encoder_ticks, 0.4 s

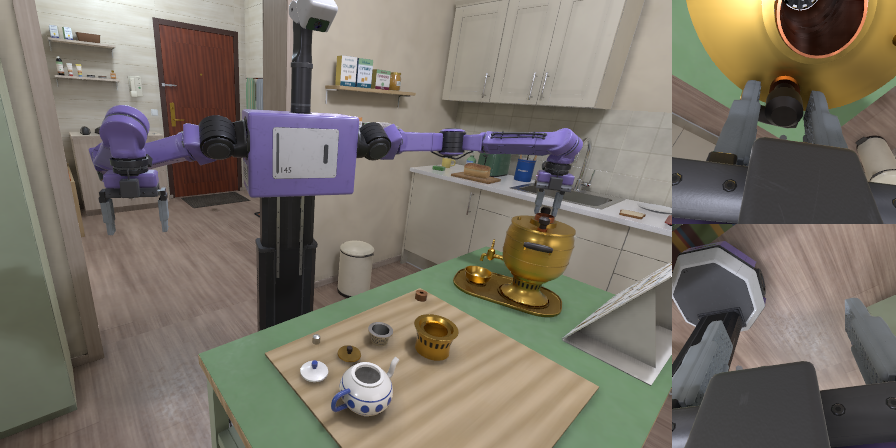R joints 141 114 56 132 -35 -149 83, 320 -430 284, 0 0 -100, 0 -100 0, 94. L joints 151 89 35 60 -53 -118 -33, 377 726 282, 0 0 -100, -68 -73 0, 38. Torso joints 835. Base. Camera 1149 -284 578, -88 34 -34, 34 94 6
3656,3349,2681,3544,1654,358,2991,94,3763,3061,2451,2731,1447,709,1672,38,835,0,0,2048

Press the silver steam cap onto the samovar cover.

3656,3350,2682,3544,1654,357,2991,94,3795,3044,2474,2727,1481,625,1723,38,835,0,0,2048
